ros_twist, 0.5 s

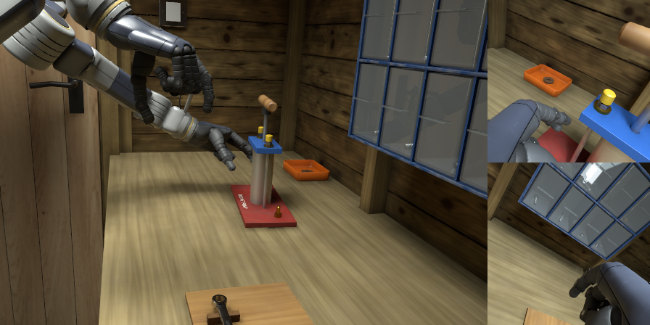R 528 -114 273, 21 5 -98, 94 26 22, 47, tips 15 4 123, 15 89 124, 6 44 74, -10 40 66, -21 39 59. L 545 268 100, 77 -23 -60, -28 -96 0, 95, tips 15 8 124, 23 -102 126, 6 -102 126, -9 -40 66, -21 -39 59. Base. Camera 750 -698 377, -20 94 -27, 97 22 5

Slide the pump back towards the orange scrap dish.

right_twist: {linear: {x: 0.000, y: 0.000, z: 0.000}, angular: {x: 0.00, y: 0.00, z: 0.00}}
right_gripper: {position: 0.047}
right_thumb: {thumb_x: 0.000, thumb_y: 0.000, thumb_z: 0.000}
right_index: {index_x: 0.000, index_y: 0.000, index_z: 0.000}
right_middle: {middle_x: 0.000, middle_y: 0.000, middle_z: 0.000}
right_ring: {ring_x: 0.000, ring_y: 0.000, ring_z: 0.000}
right_little: {little_x: 0.000, little_y: 0.000, little_z: 0.000}
left_twist: {linear: {x: 0.070, y: -0.022, z: -0.052}, angular: {x: 0.00, y: 0.00, z: 0.00}}
left_gripper: {position: 0.094}
left_thumb: {thumb_x: 0.000, thumb_y: 0.000, thumb_z: 0.000}
left_index: {index_x: 0.000, index_y: 0.000, index_z: 0.000}
left_middle: {middle_x: 0.000, middle_y: 0.000, middle_z: 0.000}
left_ring: {ring_x: 0.000, ring_y: 0.000, ring_z: 0.000}
left_little: {little_x: 0.000, little_y: 0.000, little_z: 0.000}
cmd_vel: {linear: {x: 0.000, y: 0.000}, angular: {z: 0.000}}
